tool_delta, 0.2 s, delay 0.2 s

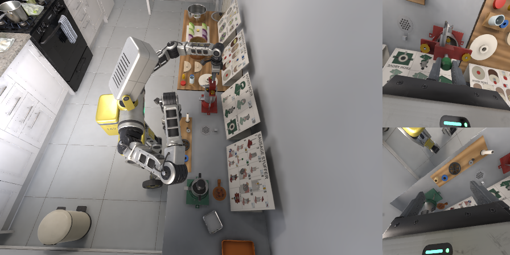R -68 781 442, 0 100 1, 40 -1 92, 110. L 179 857 860, 2 100 -1, 3 1 100, 25. Base. Camera 1161, 3 88 48, 100 -3 0

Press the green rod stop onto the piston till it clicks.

R500500500 L500500514500500500476 B500500500
